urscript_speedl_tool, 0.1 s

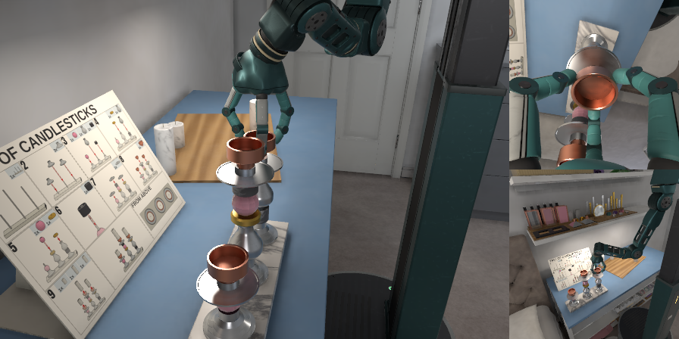R 11 296 710, 0 100 -1, 90 0 -44, 53, tips 0 -34 152, 31 18 152, -30 17 152. Base. Camera 1285, 0 45 89, 100 -1 0

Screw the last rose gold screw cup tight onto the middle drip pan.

speedl(in_tool([-0.005, -0.007, -0.001, -0.01, -0.02, -1.51]), a=5)
rq_move(156)
set_thumb([0.000, -0.032, 0.010])
set_index([0.041, 0.020, 0.011])
set_middle([-0.030, 0.020, 0.010])
set_base([0.000, 0.000, 0.00])
